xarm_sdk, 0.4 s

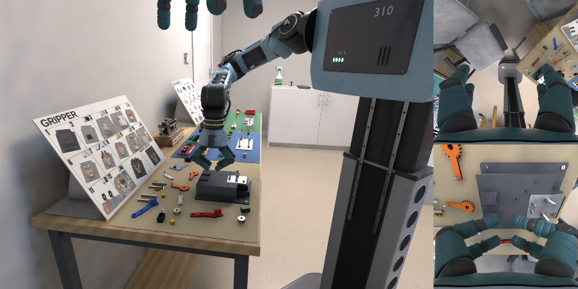R 361 -251 74, 5 6 -100, -78 63 0, 16, tips 19 -16 109, 19 16 109, -19 16 109, -19 -16 109. L 563 87 448, 0 0 -100, 0 -100 0, 112, tips 19 66 131, 19 -66 131, -19 -66 131, -19 66 131. Base. Camera 695 350 401, -47 -82 -33, -87 50 0
right.set_servo_cartesian([361.1, -251.2, 73.5, -179.8, 4.5, -129.1])
right.set_gripper_position(119)
right.move_thumb(18.6, -16.0, 109.2)
right.move_index(18.6, 15.9, 109.1)
right.move_middle(-18.6, 15.8, 108.9)
right.move_ring(-18.6, -15.7, 109.1)
left.set_servo_cartesian([563.0, 86.7, 447.6, -179.9, 0.1, 0.1])
left.set_gripper_position(850)
left.move_thumb(18.6, 66.1, 131.0)
left.move_index(18.6, -66.1, 131.0)
left.move_middle(-18.6, -66.1, 131.0)
left.move_ring(-18.6, 66.2, 131.0)
base.move(0.0, 0.0, 0.0)

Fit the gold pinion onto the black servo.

right.set_servo_cartesian([469.7, -303.6, 74.6, -179.8, 13.4, -127.8])
right.set_gripper_position(123)
right.move_thumb(18.6, -16.0, 109.1)
right.move_index(18.6, 15.4, 109.2)
right.move_middle(-18.6, 15.9, 108.9)
left.set_servo_cartesian([563.2, 86.6, 447.5, -180.0, 0.1, 0.1])
base.move(0.1, 0.0, 0.0)
